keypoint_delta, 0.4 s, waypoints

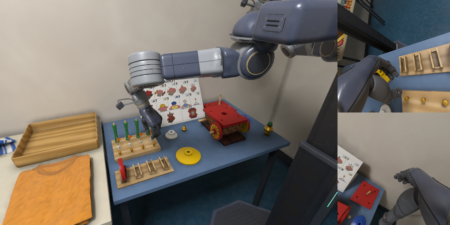R 400 149 1093, 0 100 0, -35 0 94, 96, tips 15 -12 123, 21 106 124, 4 106 125, -13 107 122, -28 104 102. L -94 510 697, -6 98 20, -74 -18 65, 26, tips 15 -26 124, 23 -67 125, 6 -67 126, -10 -40 66, -22 -39 60. Base. Camera 625, -1 49 87, 100 2 0

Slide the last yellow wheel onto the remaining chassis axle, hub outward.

R500500500500500500500500500 L458499437484502489513498520t500500501m500500500r500500500l500500500 B500500500
